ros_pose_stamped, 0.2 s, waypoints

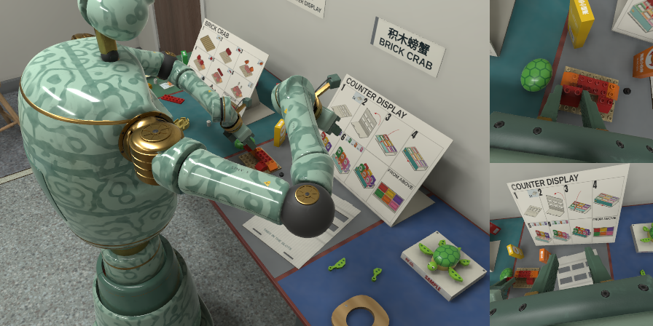R 509 -247 327, 69 12 -71, 17 -98 0, 44. L 478 76 69, 51 4 -86, 4 -100 -2, 30. Base. Camera -123 -872 956, 39 64 -66, 85 -53 0
right_pose: {position: {x: 0.5088, y: -0.2473, z: 0.3268}, orientation: {x: -0.922, y: -0.081, z: -0.376, w: 0.034}}
right_gripper: {position: 0.0444}
left_pose: {position: {x: 0.4775, y: 0.0764, z: 0.0687}, orientation: {x: -0.964, y: -0.019, z: -0.265, w: 0.013}}
left_gripper: {position: 0.0304}
base: {forward: 0.0000, left: 0.0000, turn_left: 0.000}

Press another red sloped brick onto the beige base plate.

right_pose: {position: {x: 0.5086, y: -0.2464, z: 0.3268}, orientation: {x: -0.922, y: -0.081, z: -0.376, w: 0.034}}
left_pose: {position: {x: 0.4797, y: 0.0719, z: 0.0632}, orientation: {x: -0.963, y: -0.003, z: -0.269, w: 0.006}}
left_gripper: {position: 0.0003}
base: {forward: 0.0000, left: -0.0002, turn_left: 0.000}
